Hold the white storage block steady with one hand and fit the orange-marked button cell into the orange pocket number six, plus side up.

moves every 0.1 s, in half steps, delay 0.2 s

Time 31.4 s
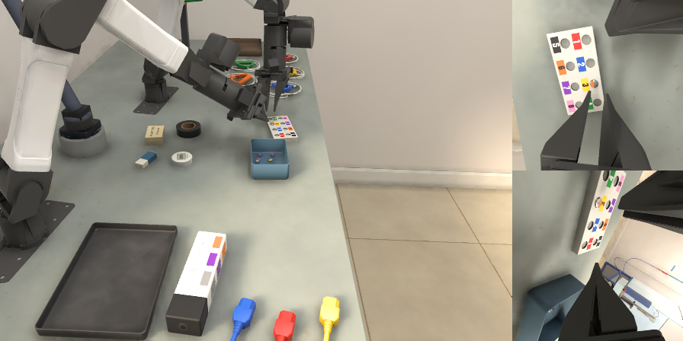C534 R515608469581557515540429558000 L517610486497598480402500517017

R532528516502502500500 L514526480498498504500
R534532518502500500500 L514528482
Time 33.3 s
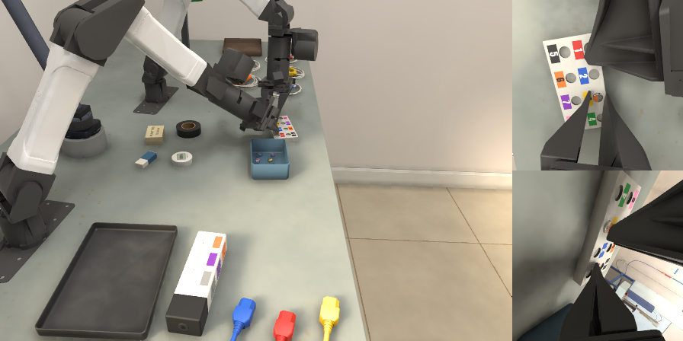C534 R522617473580558514541430558000 L518617484494598481402497517017

L500514502504502502497
hold
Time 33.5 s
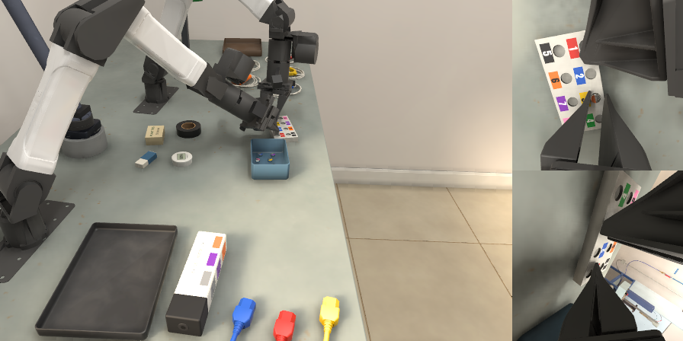C534 R522617473580558514541430558000 L517618484492598482402496519017

L498514502504502502497
hold
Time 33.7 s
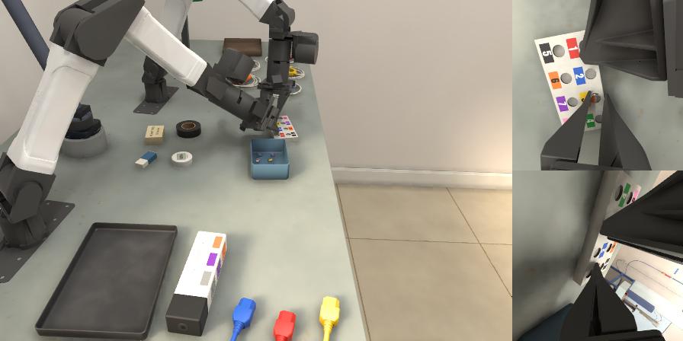C534 R522617473580558514541430558000 L518618484492598482402496519014

L498514502504502502497
hold
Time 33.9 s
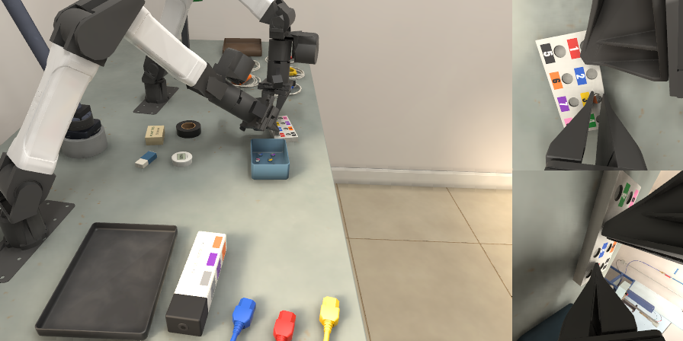C534 R522617473580558514541430558000 L518618484492598482402496519011

hold
hold
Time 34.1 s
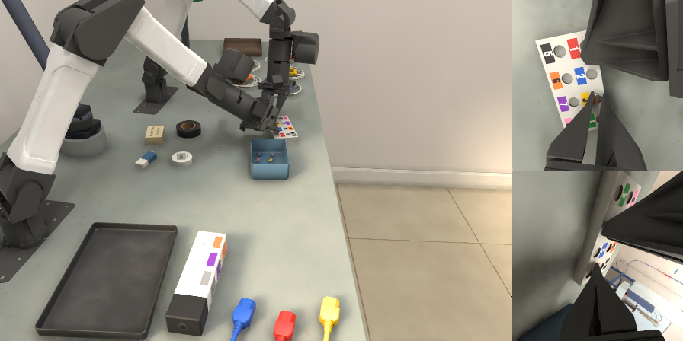C534 R522617473580558514541430558000 L518618484492598482402496519010

L502494498502502500500
L506474497500502496500
L508466499
L508464499501500494500
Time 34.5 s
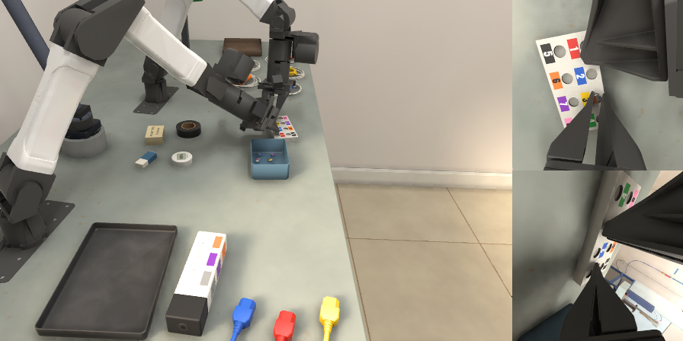C534 R522617473580558514541430558000 L518617484492598482402496519010

L515468492503500490500
L524474483504500486500
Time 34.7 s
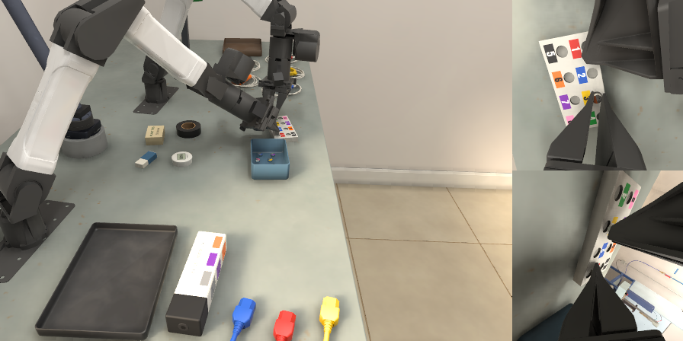C534 R522617473580558514541430558000 L518616484492598482402495519010

L527490475503500492500
L529506471500500500500
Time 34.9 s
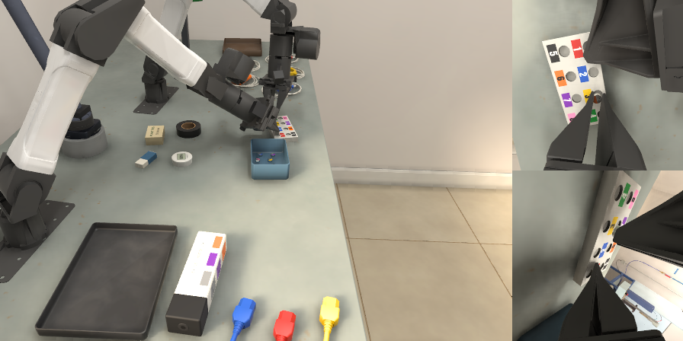C534 R522617473580558514541430558000 L519615484493598483402496519010

L535516472
L537520476500500504500
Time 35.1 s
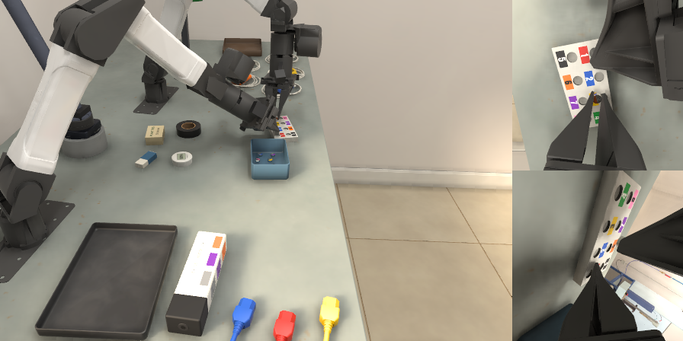C534 R522617473580558514541430558000 L521613481496599484402499519010

L532518484498500502500
L527516493496500500500
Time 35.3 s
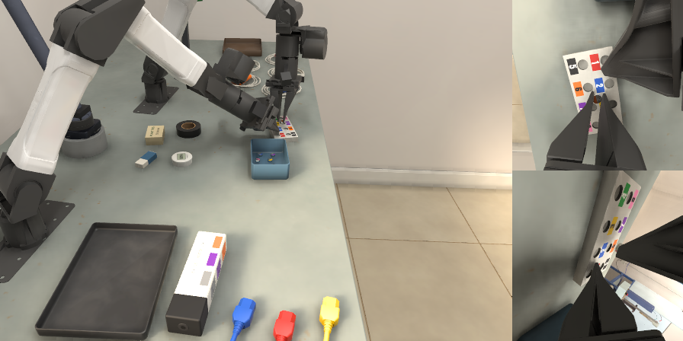C534 R522617473580558514541430558000 L524615479495599484402498519010

L513512495
L504506496498502502500
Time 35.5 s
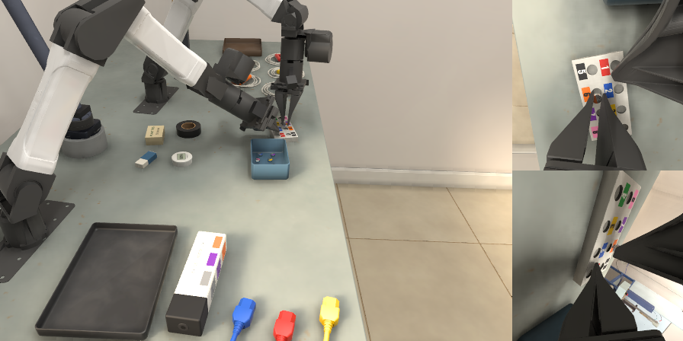C534 R522617473580558514541430558000 L527616479495598483402498519010

hold
hold
